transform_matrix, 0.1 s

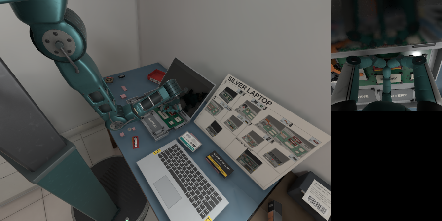R 403 -179 806, 10 -4 -99, -87 -49 -7, 5, tips 0 -11 134, 10 6 133, -9 5 132. Base. Camera -140 -401 1419, 63 29 -72, 49 -87 8
matrix: 0.484 -0.869 0.102 0.403 -0.871 -0.490 -0.043 -0.179 0.087 -0.068 -0.994 0.806; gripper: 0.005; thumb: 0.000 -0.011 0.134; index: 0.010 0.006 0.133; middle: -0.009 0.005 0.132
base: 0.000 0.000 0.000

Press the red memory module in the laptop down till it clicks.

matrix: 0.483 -0.871 0.092 0.403 -0.872 -0.488 -0.038 -0.179 0.078 -0.062 -0.995 0.807; gripper: 0.014; thumb: 0.000 -0.016 0.137; index: 0.014 0.008 0.136; middle: -0.014 0.008 0.137
